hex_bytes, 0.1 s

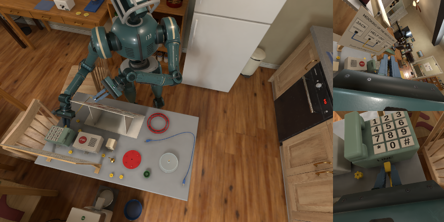R -684 1120 479, -14 77 -62, -98 0 22, 15. L -330 709 452, -78 22 -58, -56 -66 50, 7. Base. Camera 1151, 3 88 48, 100 -4 0

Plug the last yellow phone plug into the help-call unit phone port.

80F7FF80A800800800FFF800800800800800800FFF800800800
